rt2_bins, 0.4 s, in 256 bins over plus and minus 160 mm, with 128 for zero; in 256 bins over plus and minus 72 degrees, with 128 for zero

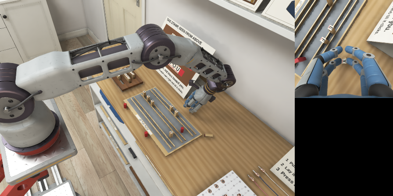R 862 -65 49, -25 36 -90, 83 55 -1, 5, tips 18 -10 147, 18 11 147, -18 13 148, -18 -13 147. Base. Camera 294 -554 834, 38 59 -72, 85 -53 1

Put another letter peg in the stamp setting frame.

0 119 145 162 128 128 124 255 128 131 126 128 125 127 128 126 126 128 130 127 128 128 128
